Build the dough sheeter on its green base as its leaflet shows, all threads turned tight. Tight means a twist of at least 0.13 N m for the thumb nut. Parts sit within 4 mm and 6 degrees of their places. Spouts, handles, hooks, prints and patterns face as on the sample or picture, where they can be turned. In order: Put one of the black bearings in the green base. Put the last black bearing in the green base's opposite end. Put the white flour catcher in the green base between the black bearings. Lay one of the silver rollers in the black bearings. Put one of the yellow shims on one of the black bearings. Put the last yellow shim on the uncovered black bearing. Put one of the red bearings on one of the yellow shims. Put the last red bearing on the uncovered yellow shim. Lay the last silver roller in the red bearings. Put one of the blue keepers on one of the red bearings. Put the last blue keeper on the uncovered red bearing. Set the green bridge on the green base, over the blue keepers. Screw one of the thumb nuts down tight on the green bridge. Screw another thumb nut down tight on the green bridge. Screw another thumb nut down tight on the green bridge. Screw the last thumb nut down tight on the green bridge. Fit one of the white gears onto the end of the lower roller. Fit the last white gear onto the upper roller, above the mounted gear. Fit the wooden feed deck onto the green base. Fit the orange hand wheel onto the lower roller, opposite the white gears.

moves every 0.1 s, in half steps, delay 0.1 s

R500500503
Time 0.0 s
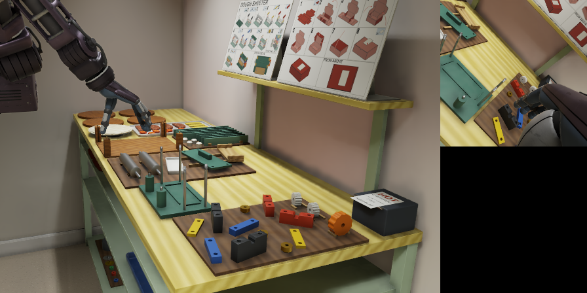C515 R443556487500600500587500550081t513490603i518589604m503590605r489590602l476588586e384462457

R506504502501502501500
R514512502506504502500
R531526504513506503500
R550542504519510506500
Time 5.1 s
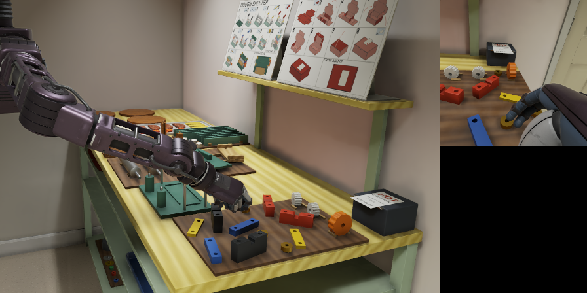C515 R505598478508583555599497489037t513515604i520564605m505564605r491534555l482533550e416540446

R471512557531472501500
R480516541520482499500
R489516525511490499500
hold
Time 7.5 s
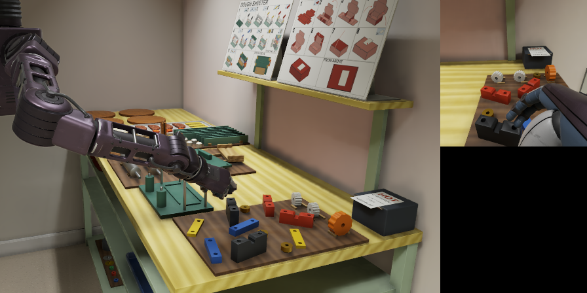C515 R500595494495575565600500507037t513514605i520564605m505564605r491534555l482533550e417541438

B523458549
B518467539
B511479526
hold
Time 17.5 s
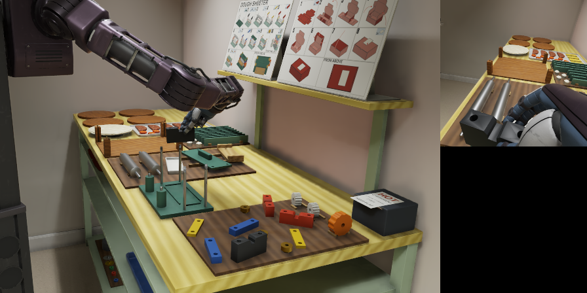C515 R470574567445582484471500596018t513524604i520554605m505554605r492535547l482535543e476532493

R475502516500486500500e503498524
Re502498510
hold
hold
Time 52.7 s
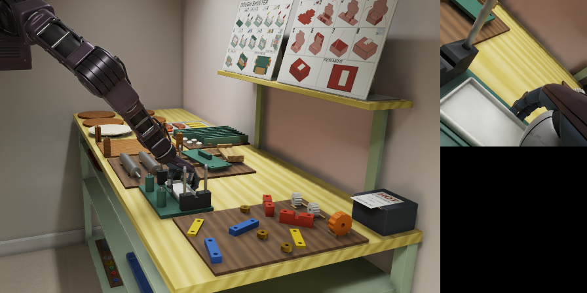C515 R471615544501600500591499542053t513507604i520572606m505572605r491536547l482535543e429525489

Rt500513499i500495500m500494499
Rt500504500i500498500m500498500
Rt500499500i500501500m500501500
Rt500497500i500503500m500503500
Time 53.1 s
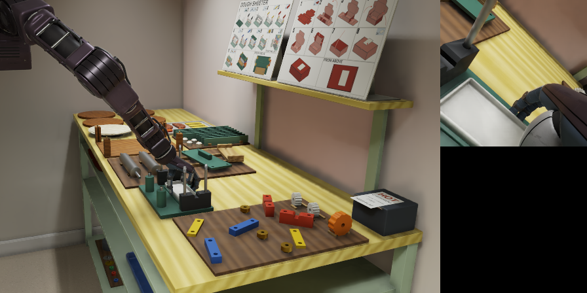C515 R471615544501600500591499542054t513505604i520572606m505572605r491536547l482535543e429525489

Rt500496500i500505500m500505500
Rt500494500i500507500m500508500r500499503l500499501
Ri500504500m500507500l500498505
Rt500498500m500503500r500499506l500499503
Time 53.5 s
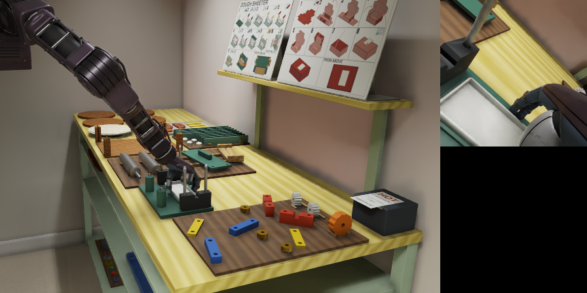C515 R471615544501600500591499542066t513500604i520579606m506579605r492535548l482534544e429526489

Rr500499503
R499490501m500499500r500500502l500500501
R499480501r500500502
R499466501
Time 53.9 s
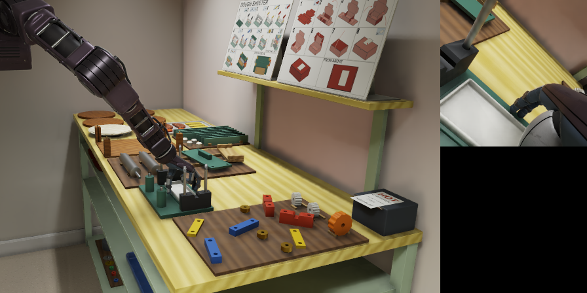C515 R471614544501600500591499542068t513499604i520579606m506580605r492534552l481533547e429525489

R499458501l501500501
R499460501r500500502l501500501
R499472501l500500501
R499486501l500500501
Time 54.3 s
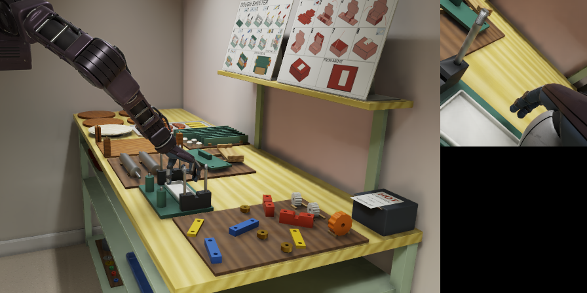C515 R471606544501600500591499542068t513499604i520579606m506580605r492534555l482533548e430520486

R499494501l500500501
Rl500500501
hold
R497498503t500505500i500496499m500495500l501500501
R494486510i500492499
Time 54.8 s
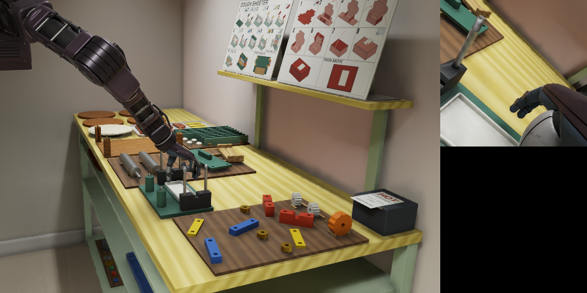C515 R471605544501600500591499542068t513499604i520579606m506580605r492534555l482533549e430518485

R488470519t500505500i500496500m500495500
R480446535500500497500t500505500i500496500m500495500
R472426550501500496500m500498500
R465414557t500509500i500494500m500496500r500500498l500500499
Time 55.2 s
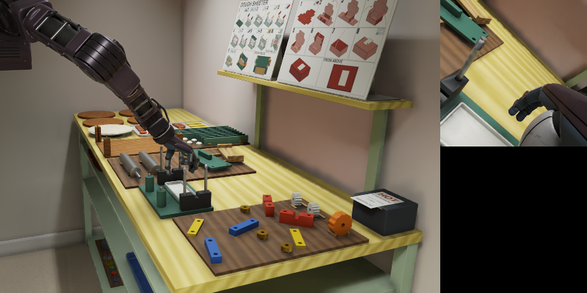C515 R469599548502600500591498542056t513505604i520573605m505573605r492534555l483533550e431516485

R464412562501500499500t500503500i500498500m500498500r500499500l500499500
R460420569503500497500t500499500i500501500m500499500
R455434578501500496500t500497500r500500501l500500501
R450456587501500496500e519540554
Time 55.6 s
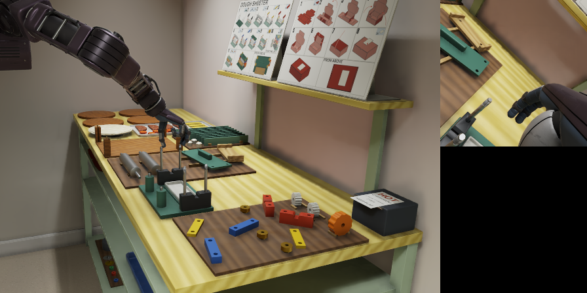C515 R462581561504600502591496541047t513510605i520569605m505570605r492533555l482532550e433514487

R449476591501500496500
R458492578503500497500
R467502559e518516556
R472504547501500499500e536470561
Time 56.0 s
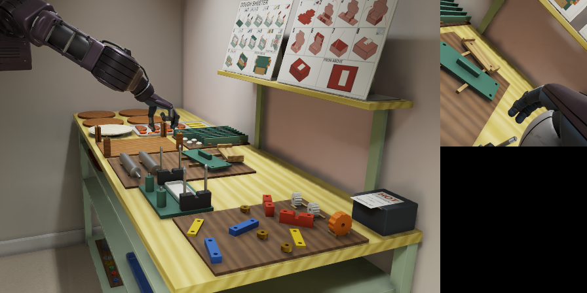C515 R452575578507600503591492541050t513508605i520571605m505571605r492534556l482533550e436524500

R473504546501500496500e549438575
R471520551e544438595
R463544566500500497500e530460620
R460566569501500496500e509496620
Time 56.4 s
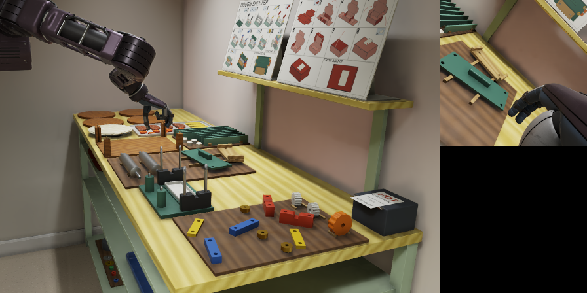C515 R447577588509600504591490541050t513508605i520571605m505571605r492534556l482533550e444516516

R463580563501500496500e488534599
R464586556e474556578
R465586555501500499500e465564570
R470570546503500497500e465552555
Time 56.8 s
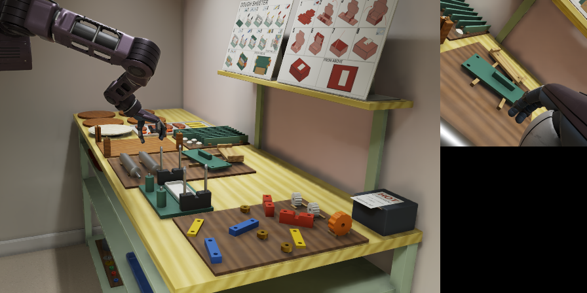C515 R439593602511599504590488541050t513508605i520571605m505571605r492534556l482533550e443521539

R477548533
R487526518
hold
hold
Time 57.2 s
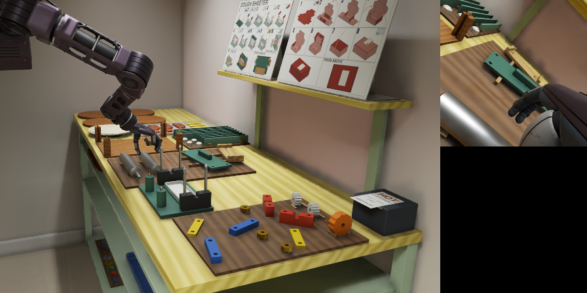C515 R435604610513599506590486541050t513508605i520571605m505571605r492534556l482533550e437529547

hold
R497502500
R499512501
R503526503
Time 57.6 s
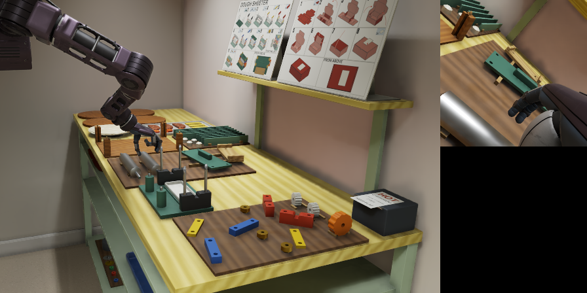C515 R435605610513599506590486541050t513508605i520571605m505571605r492534556l482533550e437529547

R503536503
R501540501
R500538500
R497530500
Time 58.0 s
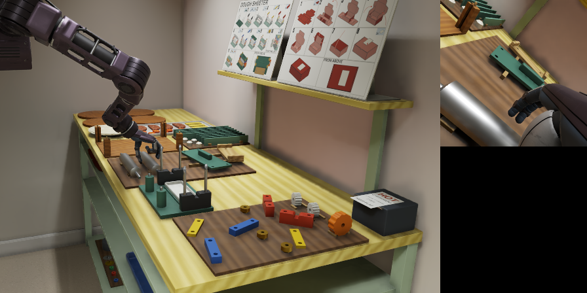C515 R436612610513599506590486541050t513508605i520571605m505571605r492534556l482533550e434533548

R497516500e495506509
hold
hold
hold
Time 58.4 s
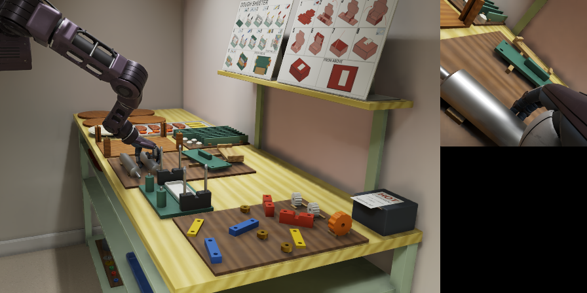C515 R436616610513599506590486541051t513508605i520571605m505571605r492534556l482533550e433535549

Rt500505500i500495500m500495500
hold
Rt500505500i500495500m500495500
Rt500504500i500495500m500495500
Rt500504500i500495500m500495500
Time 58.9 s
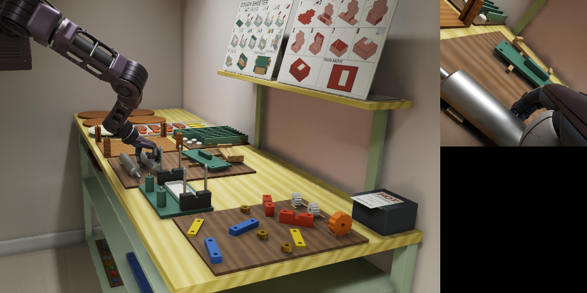C515 R436616610513599506590486541041t513512605i520566605m505566605r492534556l482533550e433535549

Rt500504500i500495500m500495500
Rt500504500i500501500m500501500
Rt500504500i500501500m500501500
Rt500504500
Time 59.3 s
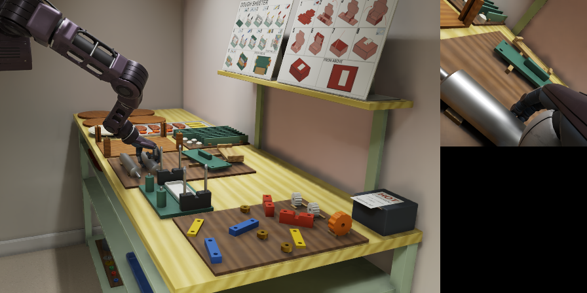C515 R436616610513599506590486541034t513516605i520563605m505563605r492534556l482533550e433535549

Rt500502500
Rt500507498i500496499m500496499r500500499l500500499
Rt501515496i499492499m500492498r500500497l500500498
R499496501t502520494i499489498m499489497
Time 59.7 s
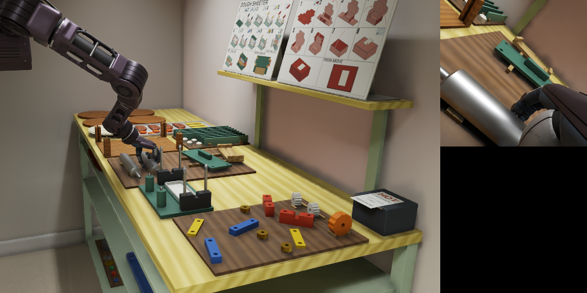C515 R436616610513599506590486541031t513519604i520563605m505563605r492534555l482533550e433535549

R499482501l501500498
R499464501t502520494i499489498m499489497r500500498l501501498
R499436501t501520494m500490497r500500498
R495410503500498500500r500500498l500500498e531452490
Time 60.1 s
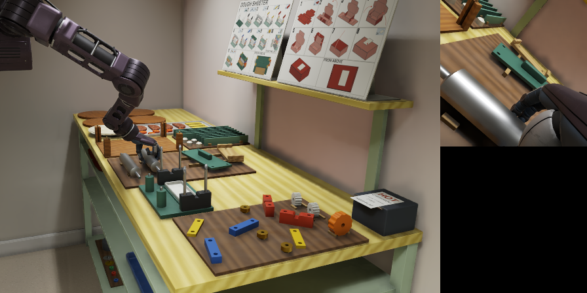C515 R436612610513599506590486541030t513520604i520562605m505562605r492534552l483533547e434534549

R482398514502494504500r500500498l500500498e530446497
R468404528502490510500e522452506
R448426547504486517500r500500498l500500498e508468521
R433446564506482521500e499478534
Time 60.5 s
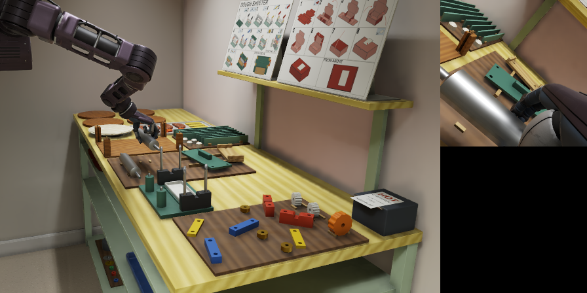C515 R432593614507599507589490545029t513519604i520562605m505562605r492534550l482534545e440524548

R429452571509478524500e497478537
R438446570513476525500r500501499l500501499e499476528
R459434565519476524500e506472511
R482426556524478521500e514468493
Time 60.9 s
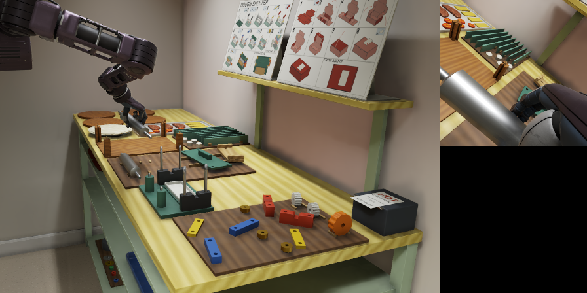C515 R418583629488598514581501558030t513519604i520562605m505562605r492534548l482534544e439519554

R519424533528484514500e522466466
R554428508529490507500r499501499l500501499e527470439
R578444478524498500500e528476420
R585466455518504495500e521484412
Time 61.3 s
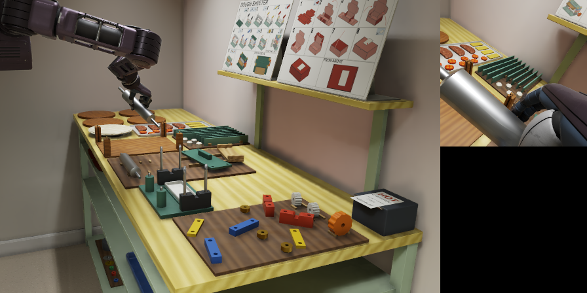C515 R424568635478593531575496566029t512520604i520562605m505562605r491535548l482535543e443513548

R583482440514508491500e514490411
R578494430508510488500e507494413
R572504422503512487500e502496416
R567508418501512487500e498494418
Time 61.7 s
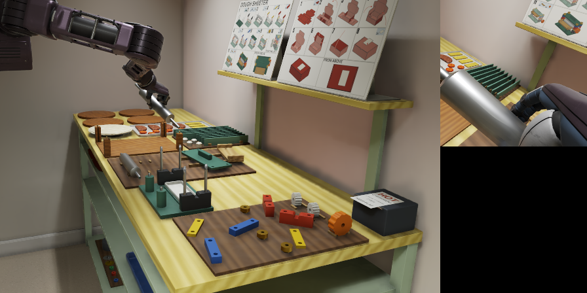C515 R442565622486591539578485561029t512520604i520561605m505562605r491536547l482535542e447510530

R560510411498512487500e492496418
R552512407495514488500e488496423
R545514406494514489500e485492426
R541516405492512488500e483490432
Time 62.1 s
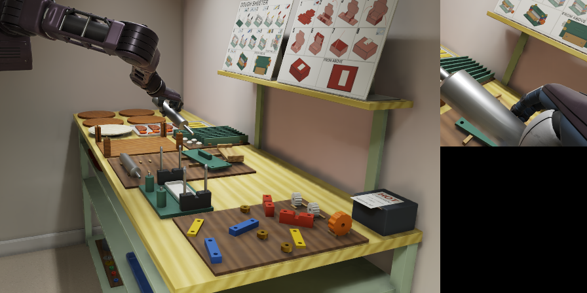C515 R456569604498592538582479554029t512519604i520561605m505562605r491536547l482535542e445510513

R539516401491512486500e480486432
R532514400489512488500t504521494e478486435
R526512398488514489500e475484435
R519512397485512490500e474480439
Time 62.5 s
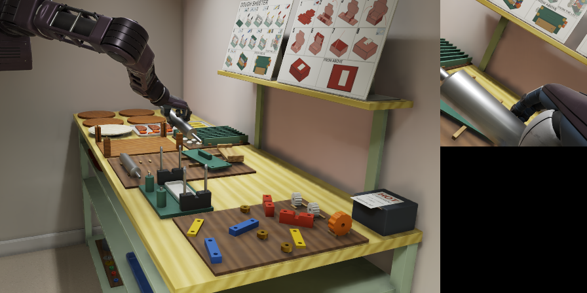C515 R465573583509594532584476548030t512519604i520561605m505562605r491536547l482535542e441507498

R515512396484512491500
R511510397484512491500
R511514397484512491500
R511518403485510490500
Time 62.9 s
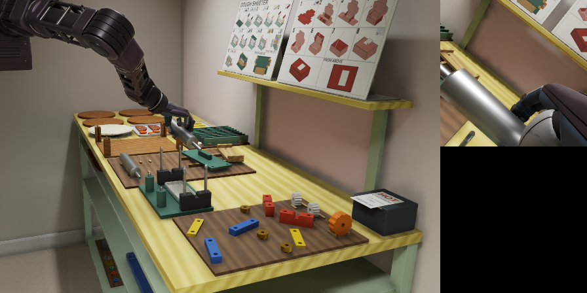C515 R469576560518596520587475543030t514519604i520561605m505561605r491536547l482535542e436503486

R509534423488508492500
R505550446491506495500t501521494
R501562472494504498500
R499564492
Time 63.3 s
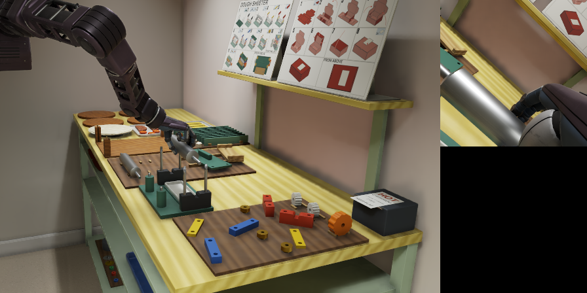C515 R471585544524596511588474540030t514519604i520561605m505561605r491536547l482535542e432502481

R499564499
R497560500
R496550502
R496536502e507524522
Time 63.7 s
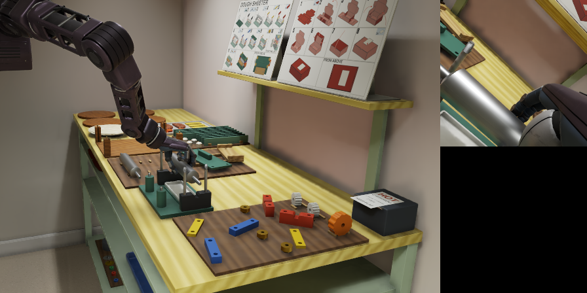C515 R471600544524597511588474540030t513519604i520561605m505561605r491536547l482535542e435510487

R497516500e507512517
R499502501
hold
hold
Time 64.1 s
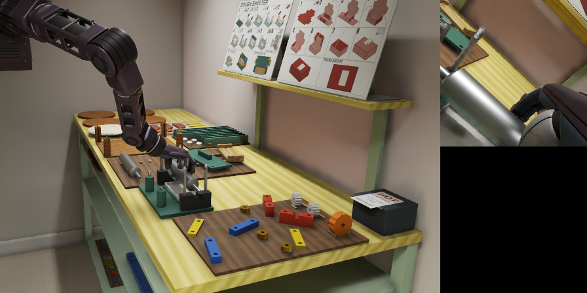C515 R471604544524597511588474540030t513519604i520561605m505561605r491536547l482535542e436513490

R497504500
R496514499499498499500t500521494m500491497
R496518499
R497516500
R497512500
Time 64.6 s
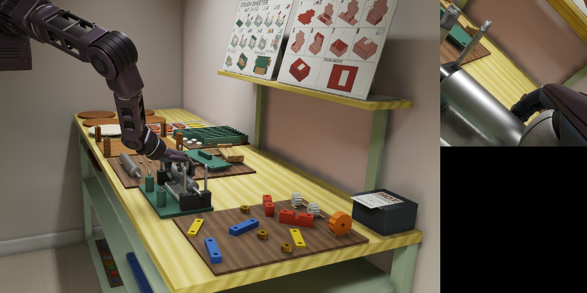C515 R471607544524597510587474541030t513519604i520561605m505561605r491536547l482535542e436515492

R497508500
R497504500
hold
hold
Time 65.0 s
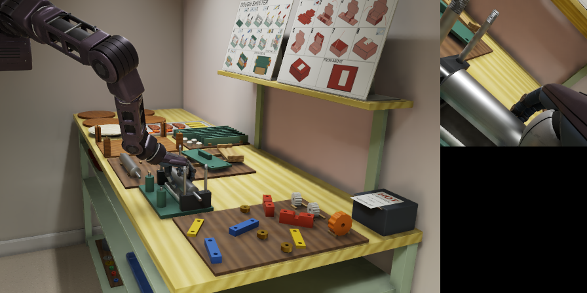C515 R471610544524597510587474541030t513519604i520561605m505561605r491536547l482535542e436517493

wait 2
R497498500t501516496i500493499m500493498
Rt500505499i500498499m500498499
Rt500499500i500501500m500501500
Rt500497500i500503500m500503500
Rt500495500i500505500m500505500
Rt500490500i500508500m500508500r500500501l500499503
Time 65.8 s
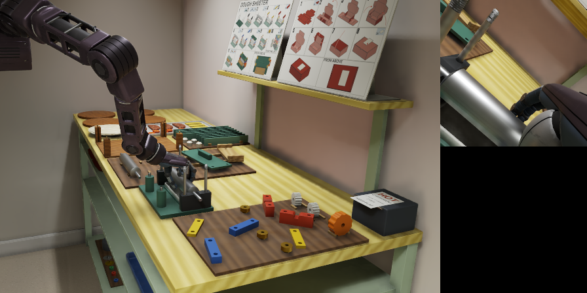C515 R471610544524597510587474541034t513517605i520563605m506563605r491536547l482535542e436517493

Rt500493500i500504500m500504500r500499505
Rt500496500l501498505
R499496501r500499502l500499502
R499482501r500500502l501498503
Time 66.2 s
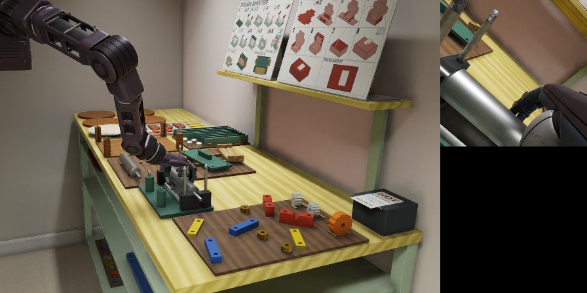C515 R471610544524597510587474541047t513509605i520569605m506569605r491535551l482534546e436517493

R501464501
R515440498500502503500l501499502
R532420494502506507500r500500502
R555416490502510513500
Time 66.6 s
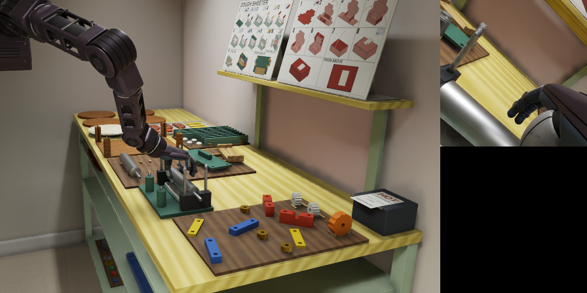C515 R473602543523597510588474541047t513509605i520569605m506569605r491534553l482532549e436512489

R570420487502512515500l500501501
R577420485504514517500r500500501
R574416483505516518500
R564408479507518519500
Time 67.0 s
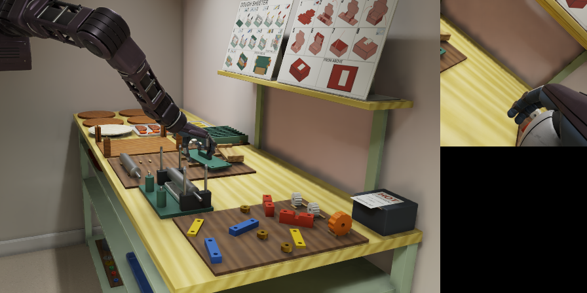C515 R486585540514598510593483532047t513509605i520569605m506569605r491534555l482533550e434502483

R549402474506518521500
R525398472504518522500
R504404471506518524500
R493436472506518524500
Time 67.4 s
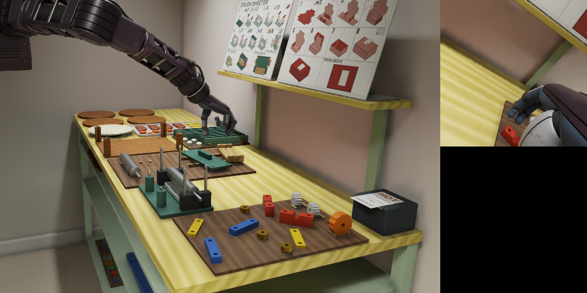C515 R497565535501599514598496519047t513509605i520569605m506569605r491534555l482533550e431496479

R490476478504514520500
R493510486504508511500
R497528497500504503500
R499524501
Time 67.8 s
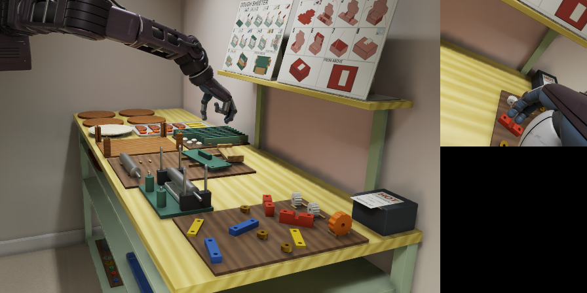C515 R495558530489598518599509509047t513509605i520569605m506569605r491534555l482533550e428494476

hold
R496500502500500500500
hold
hold
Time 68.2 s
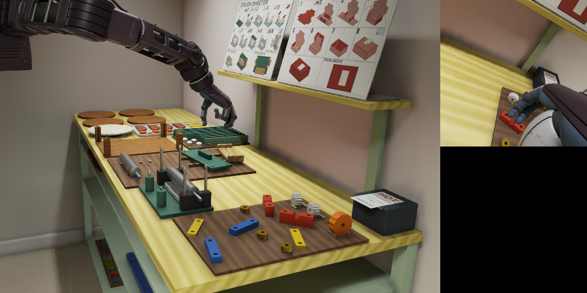C515 R495561530489598518599509509047t513509605i520569605m506569605r491534555l482533550e429495476

Rt500498500i499503500m499496499
Rt500492501i497510501m499485491
Rt500485500i495516500m499473477
Rt500483498i495516498m500473466
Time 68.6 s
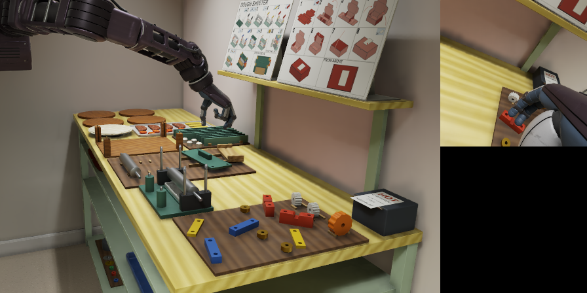C515 R495561530489598518599509509049t513507605i519573606m505563603r491534555l482533550e429495476

Ri496509498m502484468
hold
hold
Rm500500497
